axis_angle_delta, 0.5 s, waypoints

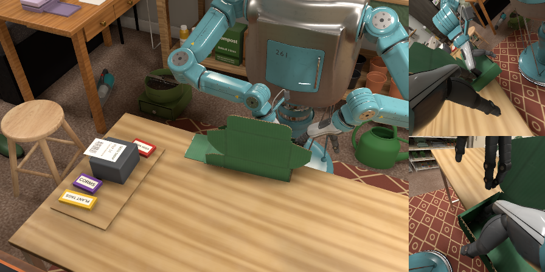R 406 62 748, -46 19 -87, 79 54 -30, 71, tips 16 3 124, 19 88 126, 6 89 124. L 463 177 834, -1 14 -99, -10 98 14, 95, tips 31 0 126, 21 -110 123, 4 -111 125. Base. Camera 1398 247 1728, -66 -32 -68, -42 91 -2

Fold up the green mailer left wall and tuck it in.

right position: -0.2 0.0 -0.5; rotation: -0.35 0.93 0.12 1.0; gripper: 7.2; thumb: -0.1 0.1 0.0; index: 0.2 0.3 0.0; middle: -0.2 0.0 0.1
left position: -0.1 -1.5 -1.4; gripper: 9.6; thumb: -1.7 1.2 -0.4; index: -0.1 0.4 0.2; middle: 0.0 0.5 0.0
base: 0.0 0.0 0.0
